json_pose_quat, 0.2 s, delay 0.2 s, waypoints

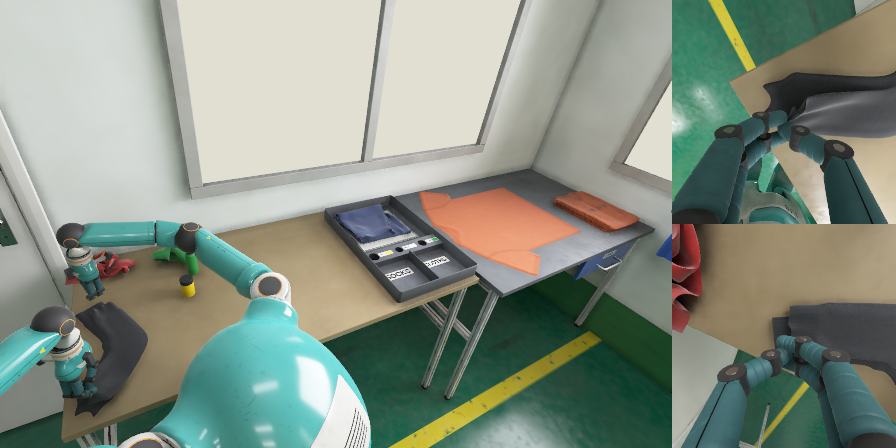R 673 -134 870, 10 -1 -100, -97 23 -10, 0, tips 0 2 141, 12 0 143, -12 0 143. L 423 100 869, 0 -1 -100, 34 -94 0, 0, tips 0 2 142, 12 -5 145, -12 -2 144. Base. Camera -244 396 1727, 23 -80 -55, -94 -33 8
{"right": {"position": [0.673, -0.134, 0.870], "rotation": [0.034, -0.621, 0.782, -0.036], "gripper": 0.000, "thumb": [0.000, 0.002, 0.141], "index": [0.012, 0.000, 0.143], "middle": [-0.012, 0.000, 0.143]}, "left": {"position": [0.423, 0.100, 0.869], "rotation": [0.003, 0.985, 0.175, -0.001], "gripper": 0.000, "thumb": [0.000, 0.002, 0.142], "index": [0.012, -0.005, 0.145], "middle": [-0.012, -0.002, 0.144]}, "base": [0.000, 0.000, 0.000]}

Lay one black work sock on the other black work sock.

{"right": {"position": [0.667, -0.135, 0.872], "rotation": [0.031, -0.621, 0.782, -0.036], "thumb": [0.000, -0.010, 0.144], "index": [0.012, 0.010, 0.147], "middle": [-0.012, 0.010, 0.147]}, "left": {"position": [0.425, 0.102, 0.867], "thumb": [0.000, -0.012, 0.134], "index": [0.012, 0.009, 0.138], "middle": [-0.012, 0.010, 0.138]}}
